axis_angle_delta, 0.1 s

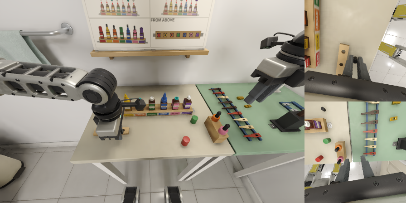R 348 -319 172, 1 0 -100, 21 -98 0, 30. L 296 116 49, 0 2 -100, -100 -4 0, 12. Base. Head 0 45. Camera 121 0 387, 71 0 -71, 0 -100 0

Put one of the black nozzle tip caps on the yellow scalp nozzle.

right position: 0.0 0.0 0.0
left position: 2.8 -0.1 3.9; rotation: 1.00 0.00 0.00 3.0; gripper: 0.0
base: 0.0 0.0 0.0
